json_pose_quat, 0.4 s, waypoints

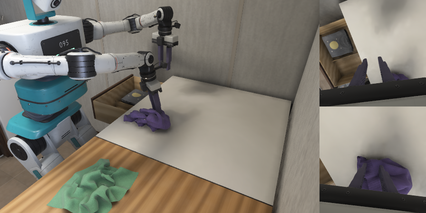R 459 178 837, 14 15 -98, 73 -68 0, 40. L 416 382 968, 0 0 -100, 96 -28 0, 35. Base. Camera 841 -700 1417, -33 79 -51, 92 38 -1
{"right": {"position": [0.459, 0.178, 0.837], "rotation": [0.040, -0.912, -0.397, -0.095], "gripper": 0.040}, "left": {"position": [0.416, 0.382, 0.968], "rotation": [0.001, -0.801, -0.598, 0.001], "gripper": 0.035}, "base": [0.000, 0.000, 0.000]}

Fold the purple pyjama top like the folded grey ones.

{"right": {"position": [0.458, 0.179, 0.829]}}
